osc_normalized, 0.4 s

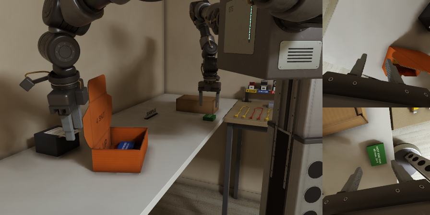R 44 -499 886, 1 0 -100, -84 55 -1, 75. L 621 129 982, -4 -22 -97, -19 -95 22, 48. Base. Camera 494 782 1191, -15 -96 -23, -99 15 0

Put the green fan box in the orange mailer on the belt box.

[-0.012, -0.004, -0.004, 0.000, 0.000, 0.000, -0.35, 0.000, 0.000, 0.000, 0.000, 0.000, 0.000, 0.12, 0.000, 0.000, 0.000]
